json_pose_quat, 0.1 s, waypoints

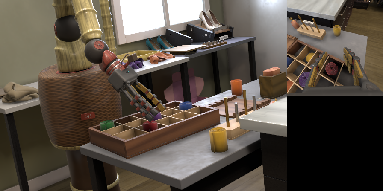R 714 164 126, 45 50 -74, 73 -68 -1, 64. Camera 2051 -202 498, -95 24 -23, 27 95 -14
{"arm": {"position": [0.714, 0.164, 0.126], "rotation": [0.151, -0.856, -0.369, -0.330], "gripper": 0.064}}

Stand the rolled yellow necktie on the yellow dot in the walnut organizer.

{"arm": {"position": [0.771, 0.216, 0.126], "rotation": [0.159, -0.843, -0.391, -0.333]}}
